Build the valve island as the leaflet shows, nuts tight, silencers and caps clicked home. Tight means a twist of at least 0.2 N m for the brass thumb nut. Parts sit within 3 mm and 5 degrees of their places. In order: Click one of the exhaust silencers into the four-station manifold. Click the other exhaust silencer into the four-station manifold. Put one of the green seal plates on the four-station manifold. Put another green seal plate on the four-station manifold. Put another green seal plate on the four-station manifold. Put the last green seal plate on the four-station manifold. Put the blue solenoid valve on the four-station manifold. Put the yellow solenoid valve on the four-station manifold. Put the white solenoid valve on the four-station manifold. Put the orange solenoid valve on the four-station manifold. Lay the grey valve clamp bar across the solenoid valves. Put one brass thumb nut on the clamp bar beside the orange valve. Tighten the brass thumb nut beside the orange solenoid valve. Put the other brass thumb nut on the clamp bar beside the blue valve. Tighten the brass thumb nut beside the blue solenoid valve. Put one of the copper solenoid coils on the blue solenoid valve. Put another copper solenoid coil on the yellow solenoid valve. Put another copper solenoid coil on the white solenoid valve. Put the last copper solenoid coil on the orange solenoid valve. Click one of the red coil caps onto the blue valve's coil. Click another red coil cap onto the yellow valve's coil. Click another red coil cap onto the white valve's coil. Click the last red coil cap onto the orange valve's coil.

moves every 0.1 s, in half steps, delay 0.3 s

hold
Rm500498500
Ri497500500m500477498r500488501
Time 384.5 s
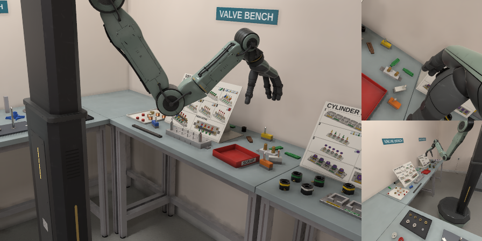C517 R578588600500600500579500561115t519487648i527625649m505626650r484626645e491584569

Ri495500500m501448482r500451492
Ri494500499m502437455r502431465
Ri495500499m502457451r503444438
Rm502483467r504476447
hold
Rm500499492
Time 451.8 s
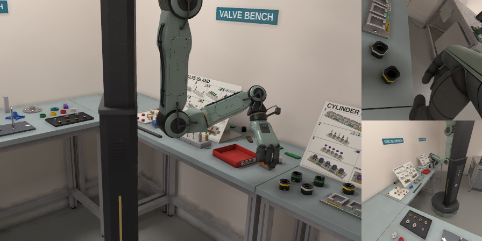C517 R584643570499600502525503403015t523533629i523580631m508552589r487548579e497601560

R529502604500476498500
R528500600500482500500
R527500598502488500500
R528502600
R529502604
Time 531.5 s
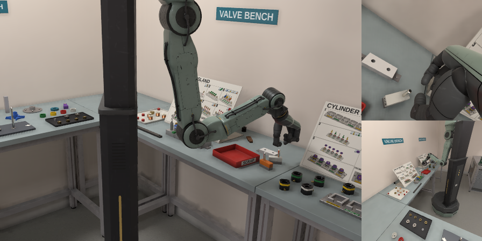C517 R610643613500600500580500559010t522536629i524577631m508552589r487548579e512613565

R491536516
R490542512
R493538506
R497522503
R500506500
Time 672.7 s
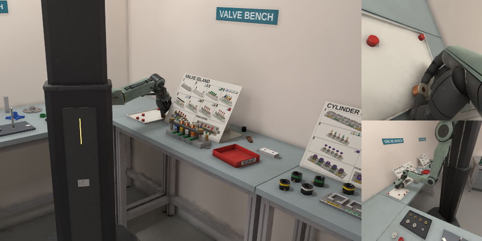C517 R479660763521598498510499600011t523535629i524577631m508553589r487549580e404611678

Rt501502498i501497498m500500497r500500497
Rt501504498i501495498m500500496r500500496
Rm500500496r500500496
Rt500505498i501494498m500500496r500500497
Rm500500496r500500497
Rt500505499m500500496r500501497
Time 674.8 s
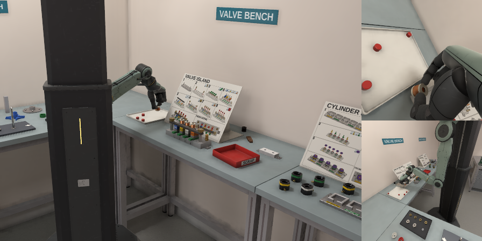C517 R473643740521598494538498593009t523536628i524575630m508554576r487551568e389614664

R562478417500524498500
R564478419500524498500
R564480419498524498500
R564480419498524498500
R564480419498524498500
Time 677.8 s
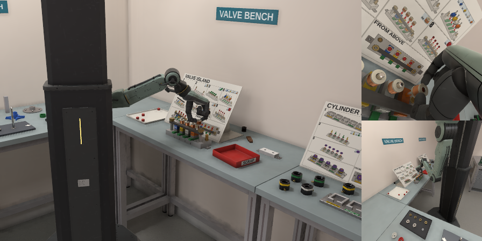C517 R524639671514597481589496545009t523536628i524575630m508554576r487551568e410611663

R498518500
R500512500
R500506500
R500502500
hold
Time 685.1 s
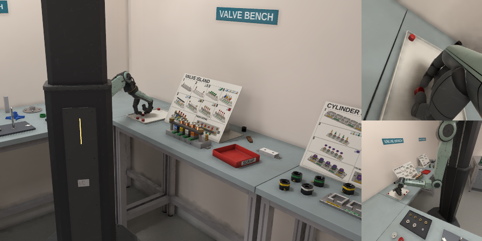C517 R448662770500600500590500543003t523538629i524569630m508553581r487549572e391613673

R514446481m500501498r500501498
R527438465
R541446446m500501499r500502499
R551458432
R555470425498498502500
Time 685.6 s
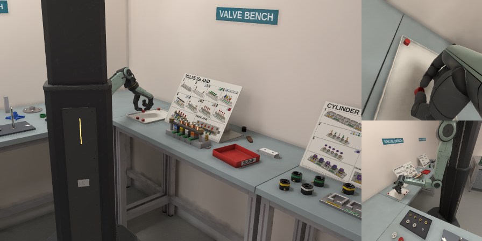C517 R450652767500600501590500543004t523538629i524569630m508553577r487550569e391613672

R559478422
R560484419
R558484420
R559484422
R559484422
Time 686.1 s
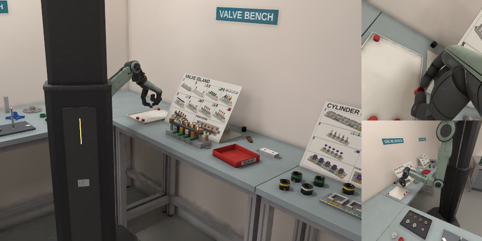C517 R465643748498600501590501545004t523538629i524569630m508554576r487552568e390614666

R561484421500500500500
R561484421
R560484419
R558484420
R559484422
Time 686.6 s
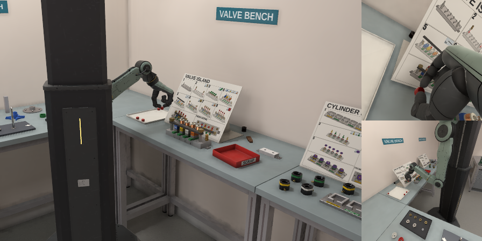C517 R481638726498600501589501545004t523539629i524569630m508554576r487552568e391614665

R559486422498500500500
R557490424
R553498431
R538510449
R524518468500500500500
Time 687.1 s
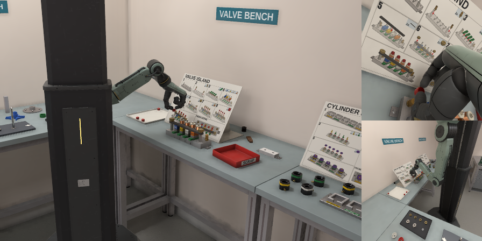C517 R497634703497600501589502545004t523539629i524569630m508554576r487552568e400613665

R509514486
hold
hold
R500500500
hold
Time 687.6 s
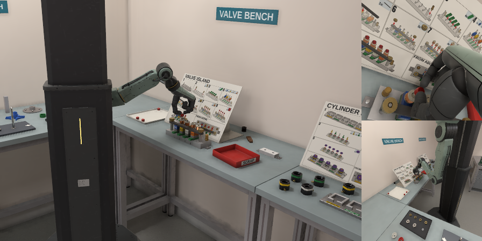C517 R505637693497600502589502545004t523539629i524569630m508554576r487552568e403612665

R500502500498500498500
R498506502
R498508502
R500508500t499506498
R500508498
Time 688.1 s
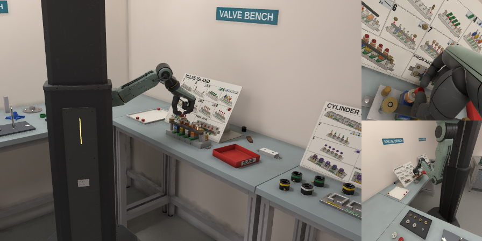C517 R505637693498600500589502545004t523539629i524569630m508554576r487552568e402612665

R500508498
R500508500
Rt501505498i501496499
R500504500t501503498i501497499m500500501r500499501
R500504500m500499503r500499502
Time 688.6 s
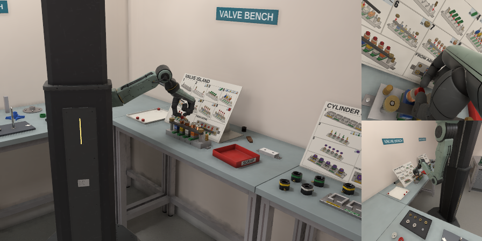C517 R505640693498600500589502545004t521539629i524569630m508554576r487552568e402613664

Rm500499504r500498503
hold
hold
R500506500
R500512500
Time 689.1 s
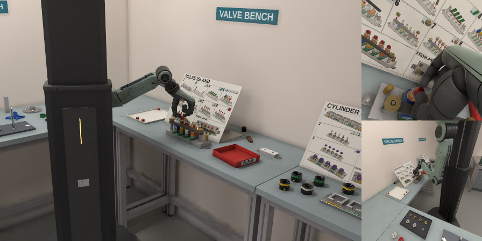C517 R505640693498600500589502545004t522538629i525569631m508553580r487550571e401613664

R498518500498500500500m500500501r500500501
R498522500t500504499
Rm500500499r500501499
Ri500496500
hold
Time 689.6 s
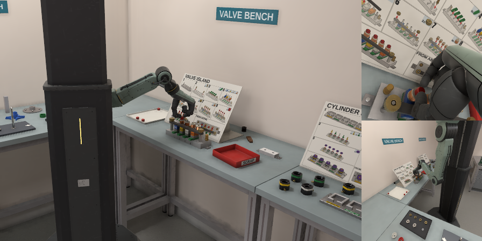C517 R505641693499600500589501545004t522538628i525569629m508553581r487550572e401613664

hold
R498512500t500502500i500498500
R498504500t501500500i501500500
R498500500t500499500i500501500
R498498500
R498496500t500498500i500502500
R500494500t500498500i500502500
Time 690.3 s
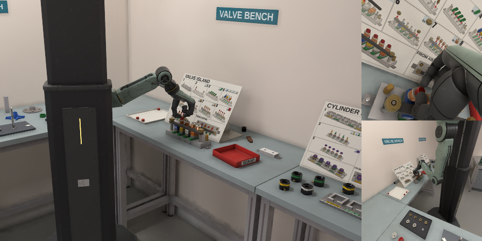C517 R505641693498600500589502545004t522538628i525569629m508553580r487551570e401613665

Rt500495500i499506500m500500502r500499502
Rt500497501i498507501m500499506r500498505
Ri499506501m500500507r500499506
Rm500500506r500499506
R498498500i500502500m500500504
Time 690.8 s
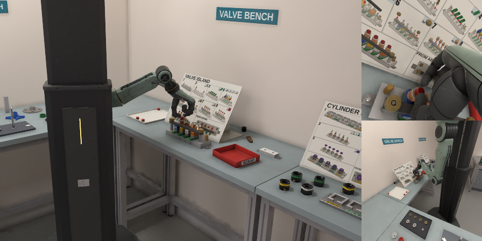C517 R505640693498600499589502545011t522533628i524575629m508553581r487550572e401613665

R494488510r500500503
R489480523r500500501
R476488548r500500501
R461502574
R454512588
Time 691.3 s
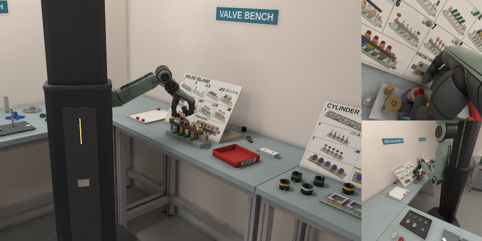C517 R504639695498600500589502545014t522533629i523580630m508552589r487549579e401613665

R450518591502500498500
R446522590
R439522587502502500500
R433522580
R426522573
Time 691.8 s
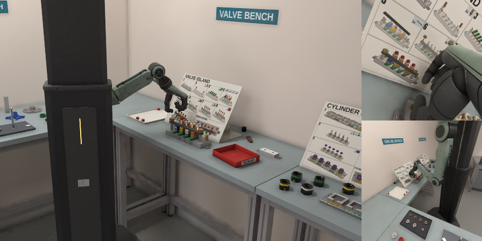C517 R493641716499600499589501545014t522533629i523580630m508552589r487549580e394613666

R418522565
R412520558502500500500
R409520551
R405520545
R407520541
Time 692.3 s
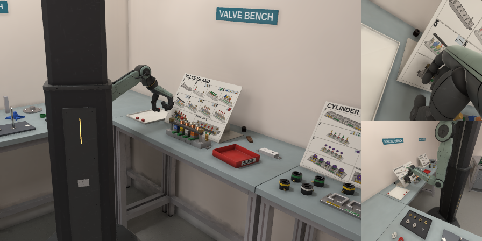C517 R472647737500600499590501544014t522533629i523580630m508552589r487549580e387614662

R414518537502500502500
R429514532
R448512524500500502500
R472508512
hold
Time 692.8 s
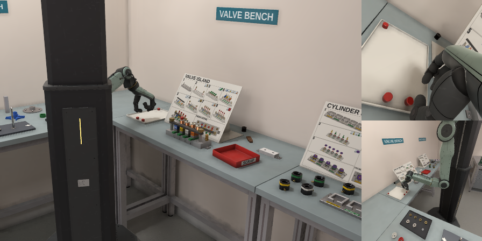C517 R448652749501600500590499543014t522533629i523580630m508552589r487549580e384613656

hold
R502500500500500500500
hold
hold
R496516509
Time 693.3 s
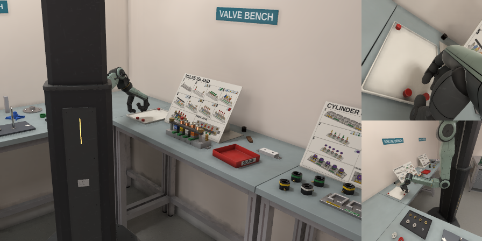C517 R443653751500600500590500543014t522533629i523580630m508552589r487549580e384613656

R494534518
R493540514
R495536507
R498522502500502500500
hold
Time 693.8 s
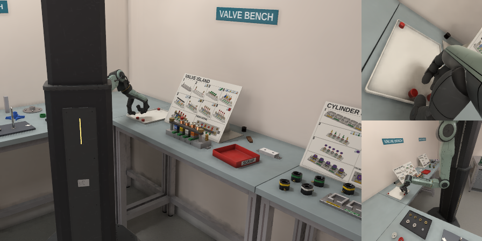C517 R441659754500600500590500543014t522533629i523580630m508552589r487549580e385614657

R500500500
hold
Rt501502500i500499500
Rt500505500i500495500
hold
Rt500503500i500495500
Ri500495500
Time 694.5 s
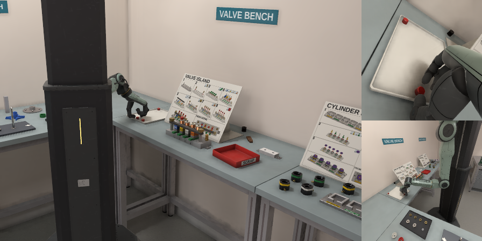C517 R441662754500600500591500542011t522535629i523578630m508552589r487549580e385614657

Rt500501500i500495500
Rt500502500i500495500
Rt500503500i500495500
Rt500504500i501495500
Rt500501499i500498499r500500499
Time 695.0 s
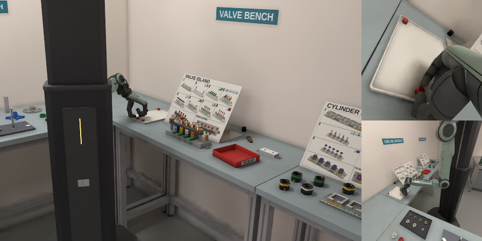C517 R441662754500600500591500542003t522539629i524570631m508552589r487549580e385614657

Rt501503497i501496497m500500497r500500497
Rt501505496i501495496m500500496r500500496
Rm500500496r500500496
Rt500507497i501494497m500500496r500500497
Rm500500496r500500497
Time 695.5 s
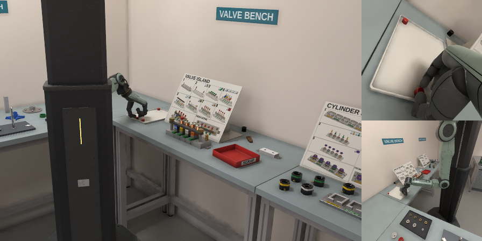C517 R441662754500600500591500542003t522538629i524569631m508552586r487549577e385614657

Rm500500496r500500497
Rt501507498m500500496r500501497
R500496500m500500496r500501497
R503480497
R511462494m500501498r500501497
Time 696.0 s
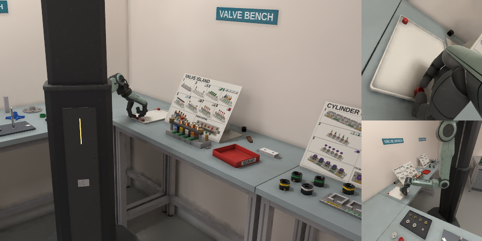C517 R441662754500600500591500542003t522538629i524569631m508552580r487549572e385614657

R535450482
R559450471
R575456461500498500500m500501499r500501499
R587464457
R590470454
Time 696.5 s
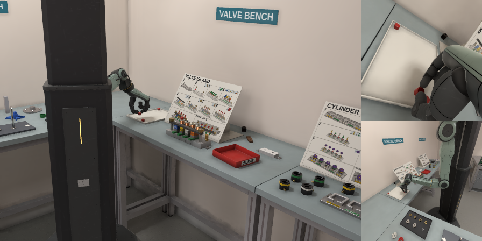C517 R449652750500600500590500543004t522539629i524569631m508553577r487550568e385614658

R590474452
R589474448
R586474444500500498500
R583472437
R577474430
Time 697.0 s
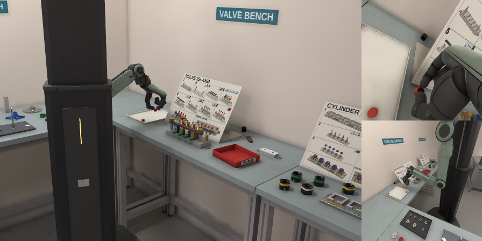C517 R473643737500600501590500544004t522539629i524569631m508554576r487551567e388614664

R570472426
R563472421500500498500
R557472416
R553474413498500498500
R550476411
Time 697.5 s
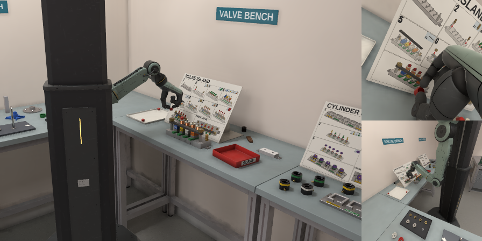C517 R494636717500600501590499544004t522539629i524569631m508554576r487551567e396613667

R548482410
R547492414500500498500
R543506423
R528526451
R512538479
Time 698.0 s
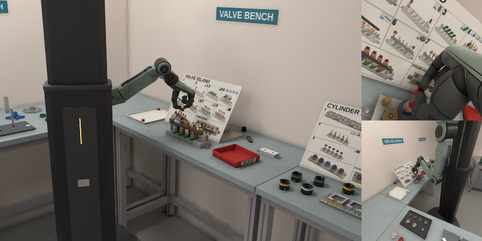C517 R507631693501600501590498545004t522539629i524569631m508554576r487551567e405612665

R501526496
hold
hold
R500500500
hold
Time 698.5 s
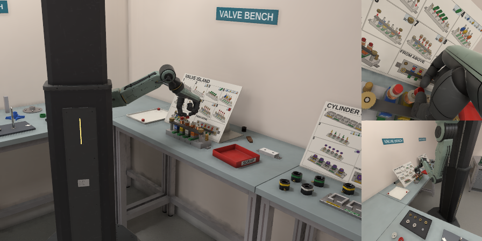C517 R511636686502600501590498544004t522539629i524569631m508554576r487551567e406612663

R500504500497500505500
R500506500495500507500
R502506500497500505500
R502508500
R500508500
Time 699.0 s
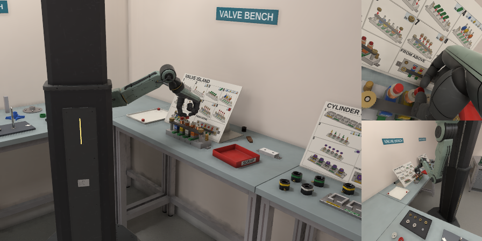C517 R511637686499600499590501544004t522539629i524569631m508554576r487551567e407612664

R498508500
R500508500
R500506500
R500504500
R500504500
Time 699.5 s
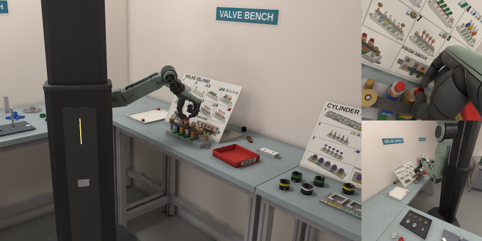C517 R511639686498600499590502544004t522539629i524569631m508554576r487551567e407612664

hold
hold
R500506500
R500512500
R498518500
R498522500
